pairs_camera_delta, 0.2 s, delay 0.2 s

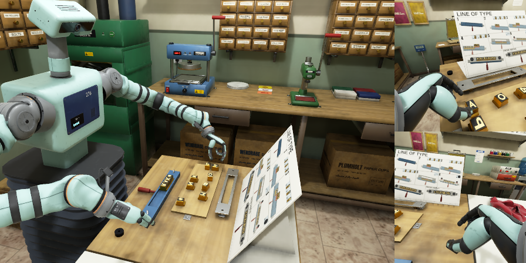R -145 246 755, 33 52 79, 84 22 -49, 22, tips 13 15 105, 13 64 105, 5 37 62. L 84 117 1172, -13 95 -27, -98 -9 16, 18, tips 13 -18 104, 13 -61 105, 6 -36 62. Base. Camera 631, 1 -92 -40

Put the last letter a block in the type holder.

R: position x=+0 y=+0 z=+0 grip=-1 thumb thumb_x=+0 thumb_y=+0 thumb_z=+0 index index_x=+0 index_y=+0 index_z=+0 middle middle_x=+0 middle_y=+0 middle_z=-1 | L: position x=-1 y=+22 z=-8 grip=+1 thumb thumb_x=+0 thumb_y=+0 thumb_z=+0 index index_x=+0 index_y=-1 index_z=+0 middle middle_x=+0 middle_y=+0 middle_z=+0 | base forward=+0 left=+0 turn_left=+0.0
